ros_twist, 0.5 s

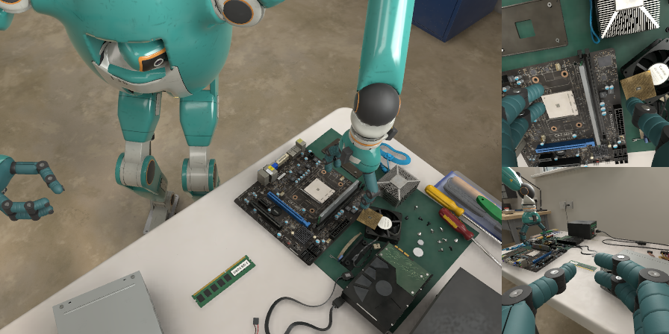R 527 -45 181, 23 97 -8, 97 -23 1, 20, tips 0 -19 145, 12 18 146, -12 18 147. L 366 488 66, -4 -2 -100, 82 58 -4, 92, tips 0 55 146, 12 -54 147, -12 -54 147. Camera 930 336 835, -61 -5 -79, -9 100 0

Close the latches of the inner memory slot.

right_twist: {linear: {x: 0.000, y: 0.000, z: 0.000}, angular: {x: 0.00, y: 0.00, z: 0.00}}
right_gripper: {position: 0.020}
right_thumb: {thumb_x: 0.000, thumb_y: 0.000, thumb_z: 0.000}
right_index: {index_x: 0.000, index_y: 0.000, index_z: 0.000}
right_middle: {middle_x: 0.000, middle_y: 0.000, middle_z: 0.000}
left_twist: {linear: {x: 0.010, y: -0.011, z: 0.000}, angular: {x: 0.00, y: -0.03, z: -0.69}}
left_gripper: {position: 0.099}
left_thumb: {thumb_x: 0.000, thumb_y: 0.000, thumb_z: 0.000}
left_index: {index_x: 0.000, index_y: 0.000, index_z: 0.000}
left_middle: {middle_x: 0.000, middle_y: 0.000, middle_z: 0.000}
